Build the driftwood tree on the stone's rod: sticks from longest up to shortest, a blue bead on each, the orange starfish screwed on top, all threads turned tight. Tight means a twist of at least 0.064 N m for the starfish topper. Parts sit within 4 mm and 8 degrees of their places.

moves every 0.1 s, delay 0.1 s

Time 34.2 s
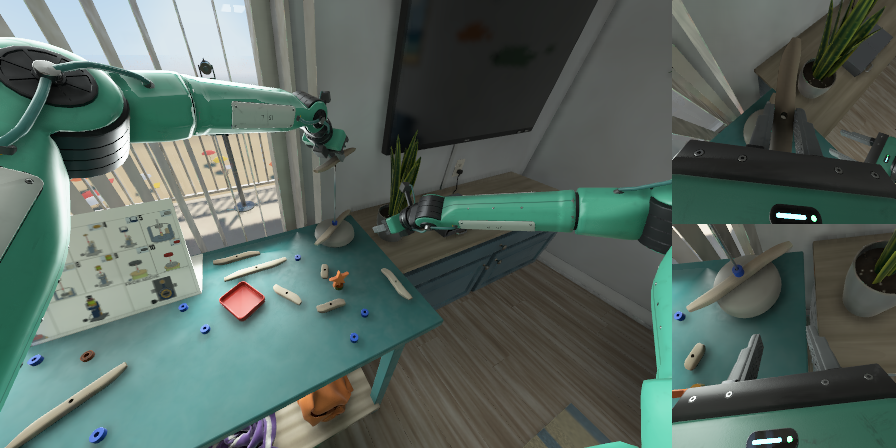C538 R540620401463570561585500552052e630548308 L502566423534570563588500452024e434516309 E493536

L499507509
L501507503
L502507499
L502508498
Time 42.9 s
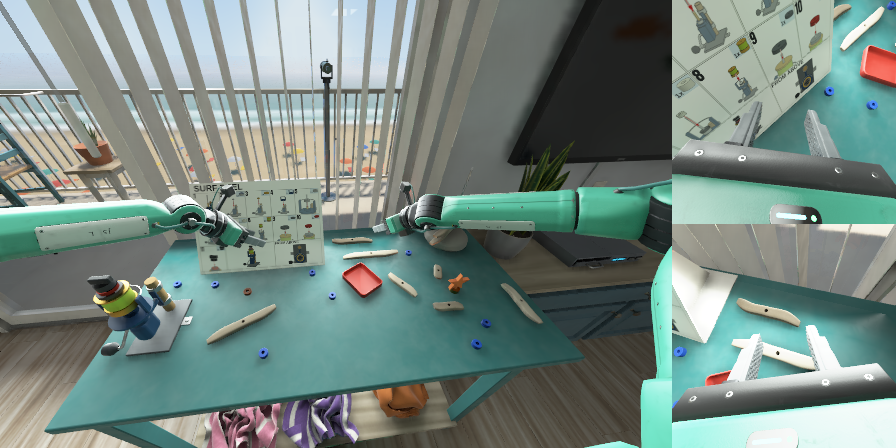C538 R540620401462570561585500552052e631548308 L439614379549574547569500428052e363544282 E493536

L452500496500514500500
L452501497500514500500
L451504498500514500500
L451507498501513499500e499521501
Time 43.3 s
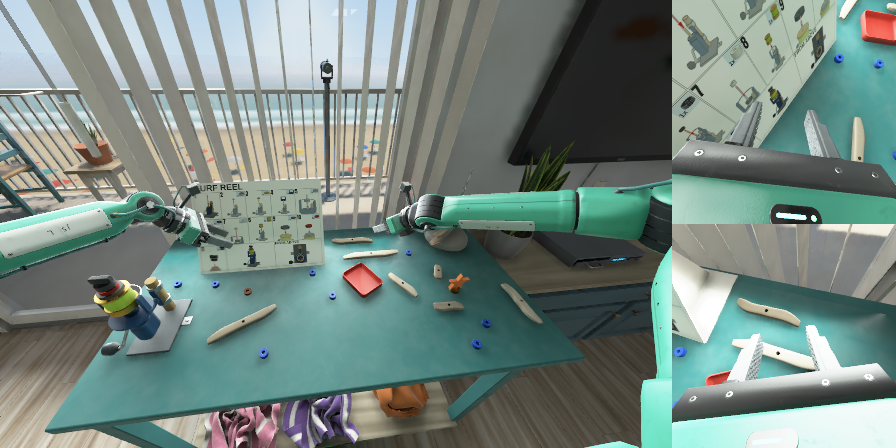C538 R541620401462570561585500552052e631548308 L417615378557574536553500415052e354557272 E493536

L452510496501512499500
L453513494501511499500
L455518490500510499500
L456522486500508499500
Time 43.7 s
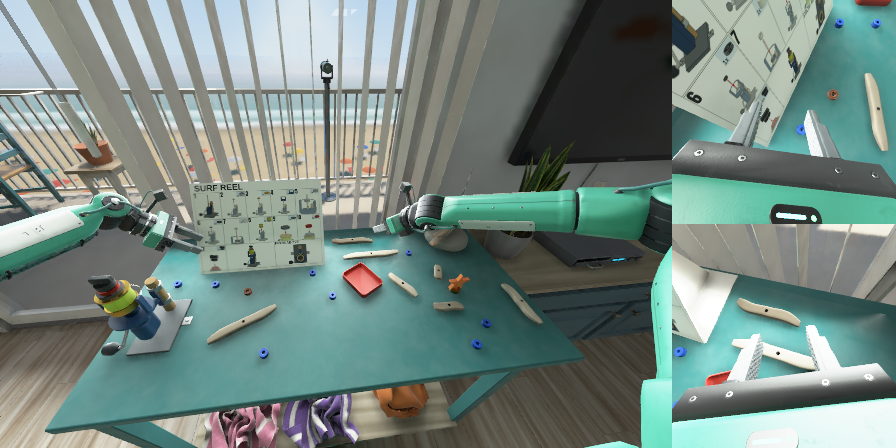C538 R541620401463570561585500552052e631548308 L396620377564572526538500407052e352563269 E493536

L459525482501507499500
L462526479501507499500
L467525479501506498500
L471523480500504498500e506516510
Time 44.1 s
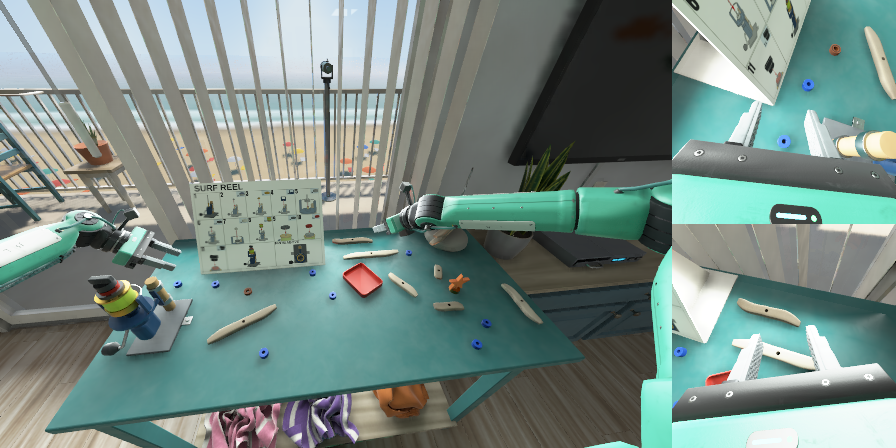C538 R541620401463570561585500552052e631548308 L378630370568570520527501404052e351570266 E493536

L479518484500503499500
L488510490
L496505494
hold
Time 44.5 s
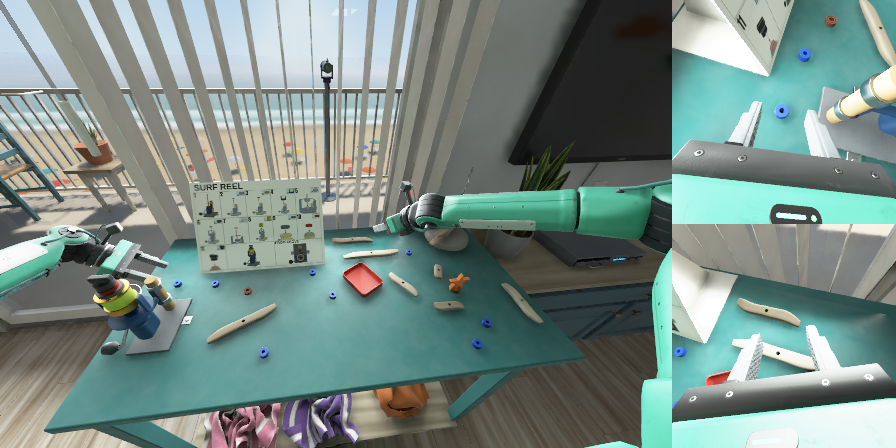C538 R541620401462570561585500552052e631547308 L369637364570569517524500403052e350572264 E493536

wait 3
L501499498
L500498498
hold
hold
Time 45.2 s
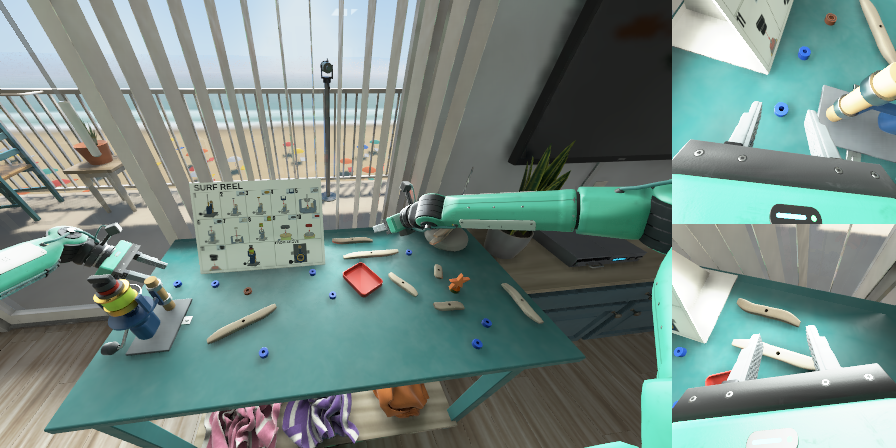C538 R541620401462570561585500552052e631547308 L369637364570569517524500403052e350572264 E493536

L502500499
hold
L504502499
L507506500500501500500
L512513501
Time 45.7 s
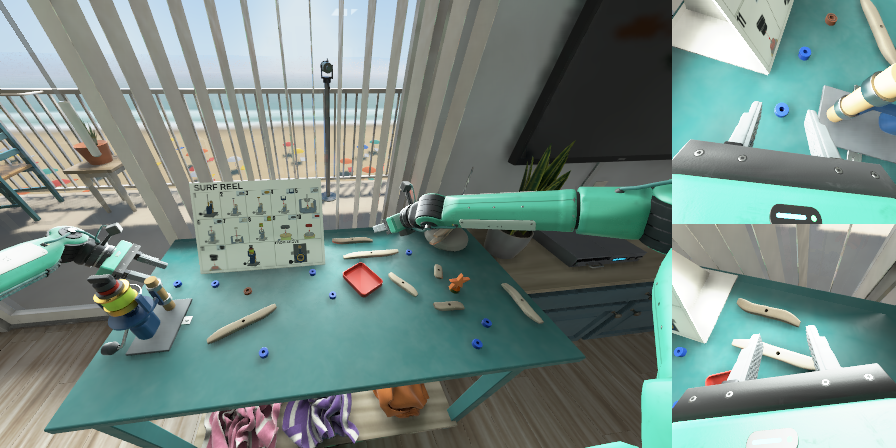C538 R541620401462570561585500552052e631547308 L370638365570569517523500403052e350573265 E493536

L516523503
L516526502
L510521501
L503513499
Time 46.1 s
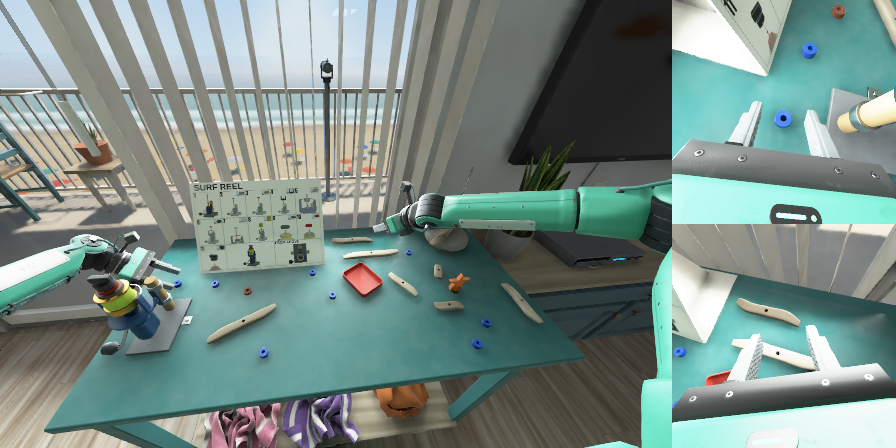C538 R541620401463570561585500552052e631547308 L375647366570569516523500403052e352576267 E493536

hold
L502501498
L502499498500500500460
L502499498500500500460
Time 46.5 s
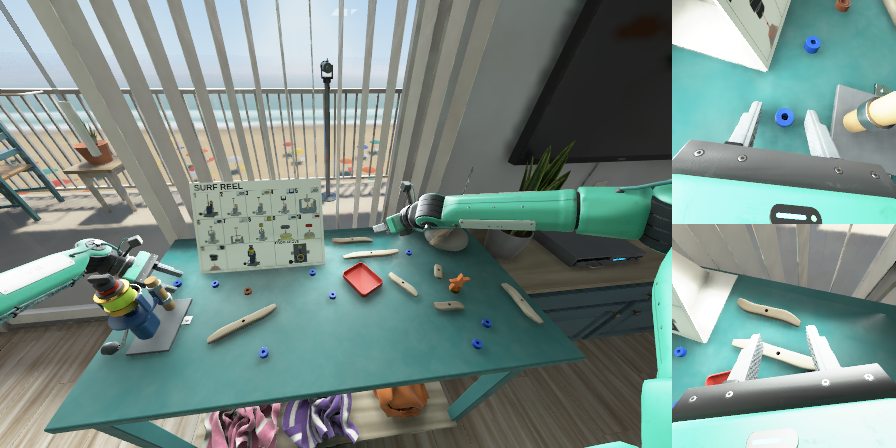C538 R541620401462570561585500552052e631547308 L375649366570569517523500403052e352578268 E493536

L501499498500500500460
L501500499500500501469
hold
L502499498
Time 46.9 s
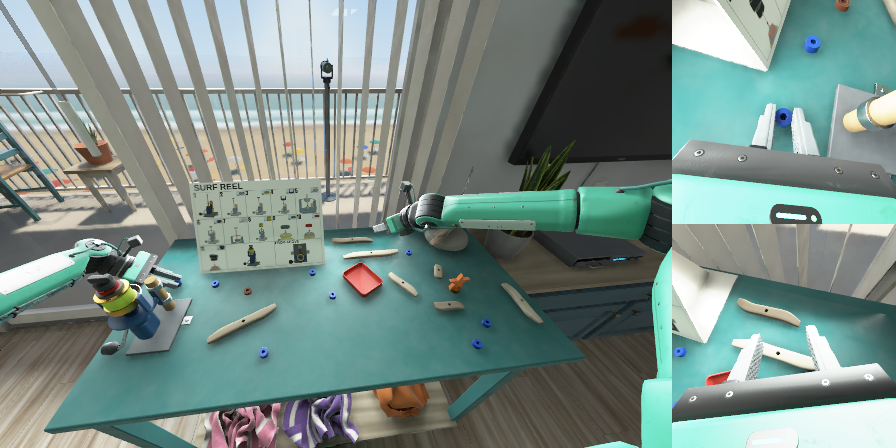C538 R541620401462570561585500552052e631547308 L375649366570569517523500403020e352578268 E493536

L502499498
hold
hold
R498499493500498500500 L504494501
R494498486500496500500 L507487504
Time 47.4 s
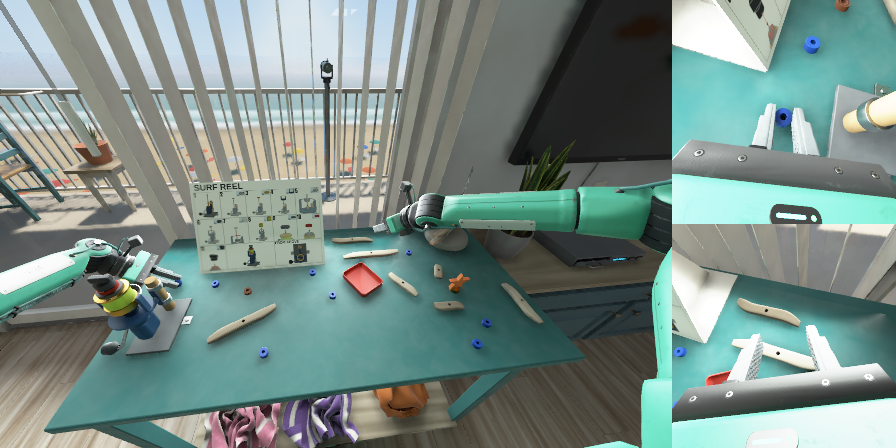C538 R541620401462570561585500552052e631547308 L375649366570569517523500403020e352578268 E493536

R488496476500493500500 L512477507
R482494466500490500500e491493507 L518469511e510493520
R478492458500488501500e492490505 L525462513
R476491453500486501500e492491505 L531460514
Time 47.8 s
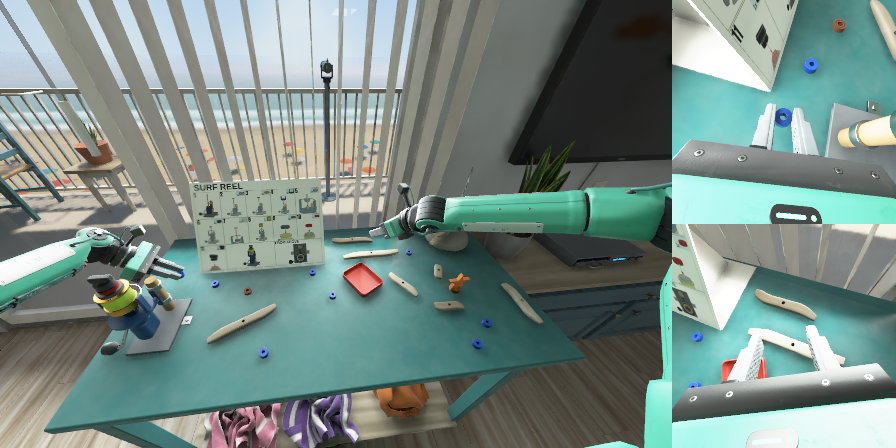C538 R535618392457570557579500561052e633546306 L380641369570569517523500403020e352574269 E493536

R475492451500485500500e491491506 L536462512
R474491451500485500500e488490508 L539465510
R474491452500485500500e485488510 L543470507500499501500
R475492453500486500500e485487511 L546475503500498501500
